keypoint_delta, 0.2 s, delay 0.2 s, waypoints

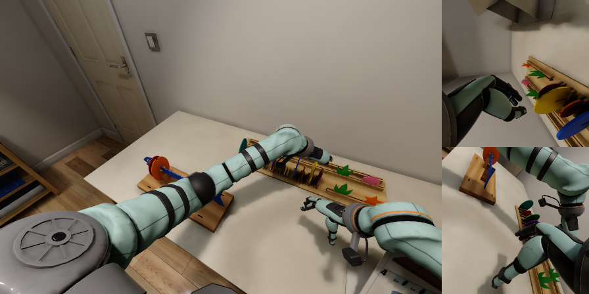R 236 480 204, 0 100 0, -35 0 94, 81, tips 13 -11 103, 18 88 105, 3 89 106. L 318 461 420, 38 73 57, -85 4 52, 12, tips 13 -27 104, 18 -51 105, 4 -52 106. Base. Head 30 37. Camera 1394, -4 67 74, 100 5 0

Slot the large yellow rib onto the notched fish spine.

R502501503500500497501501497t500500499i500501500m500499500 L502502502496500501504499496i500499500m500500500 B500500500 E497500
